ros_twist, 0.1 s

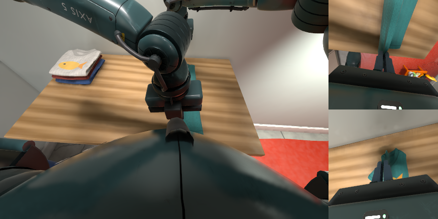R 609 -3 880, 34 -7 -94, 1 -100 8, 5. L 268 -17 877, 0 -18 -98, 1 -98 18, 5. Base. Head 5 56. Camera 100 6 1172, 56 5 -83, 9 -100 0

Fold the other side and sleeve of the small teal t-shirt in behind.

right_twist: {linear: {x: 0.001, y: -0.073, z: 0.078}, angular: {x: -0.10, y: -0.02, z: 0.00}}
right_gripper: {position: 0.007}
left_twist: {linear: {x: 0.003, y: -0.067, z: 0.078}, angular: {x: -0.27, y: 0.02, z: 0.00}}
left_gripper: {position: 0.007}
cmd_vel: {linear: {x: 0.000, y: 0.000}, angular: {z: 0.00}}
head: {pan: 0.00, tilt: 0.00}
